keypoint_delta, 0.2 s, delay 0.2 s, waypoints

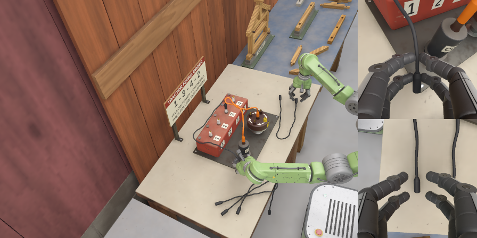R 444 1368 1341, -10 99 3, -96 -10 27, 26, tips 19 -21 147, 18 21 147, -18 21 147, -18 -21 147. L 79 1351 932, -19 68 70, 90 -17 41, 2, tips 19 8 147, 18 -10 147, -18 -12 146, -18 12 146. Base. Camera 1423, -12 73 68, 99 16 0

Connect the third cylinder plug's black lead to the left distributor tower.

R500500500t500501500i500499500m500500500r500501500 L534503494503446537509443546t500470480i500543470m500537475r500462474 B500500500
